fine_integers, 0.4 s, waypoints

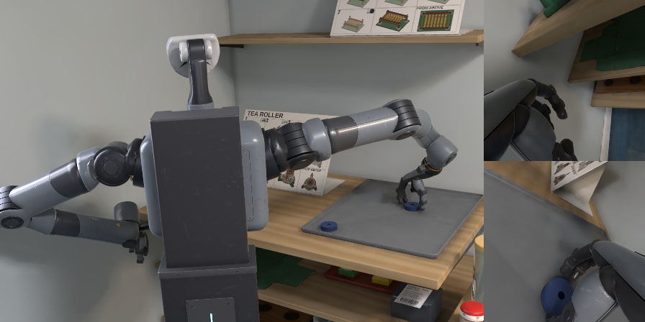R 476 -634 826, -1 1 -100, 87 49 -1, 66, tips 16 6 123, 27 88 124, 6 88 124, -13 41 67. L 401 258 723, 0 0 -100, -100 -9 0, 16, tips 18 -24 107, 26 -69 109, 6 -44 75, -13 -40 67. Base. Camera -1278 -102 1530, 96 1 -29, -1 -100 -7
47629,-63391,82604,-15846,-26951,23,6578,1648,550,12318,2728,8751,12448,560,8806,12430,-1313,4053,6651,40094,25782,72257,23178,-21179,19,1589,1753,-2398,10739,2596,-6879,10904,560,-4395,7489,-1312,-4036,6662,0,0,0

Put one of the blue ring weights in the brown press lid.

47626,-63421,82501,-15859,-26964,16,5774,1648,1150,12318,2678,8301,12448,560,8406,12430,-1331,4051,6662,40074,25808,72252,23177,-21177,24,1608,1759,-2377,10741,2633,-6815,10898,560,-4400,7423,-1314,-4035,6671,0,1,0
